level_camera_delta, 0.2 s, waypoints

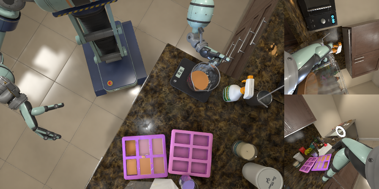R -307 723 -24, 87 49 -5, -4 -4 -100, 96, tips 15 -12 123, 21 106 124, 4 106 125, -13 107 122. L 344 875 210, -20 -41 -89, -97 -5 25, 0, tips 54 -100 78, 22 -41 58, 5 -43 52, -12 -42 47. Camera 1921, 1 99 10, 100 -1 0

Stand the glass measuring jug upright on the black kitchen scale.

R499500501500500500500 L499502500499500501500t500500500i500498498m500499500r500499499
